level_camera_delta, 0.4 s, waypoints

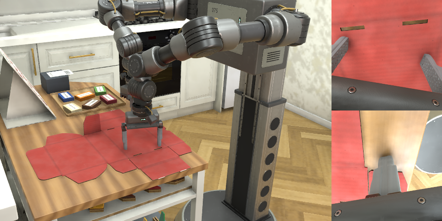R -125 645 1444, -1 100 0, 66 0 75, 0. L -73 643 1153, 0 100 0, -97 0 -23, 110. Base. Camera 657, 1 41 91, 100 -1 0

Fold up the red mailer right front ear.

R503494492500500499500 L500513500501500500501 B500500500
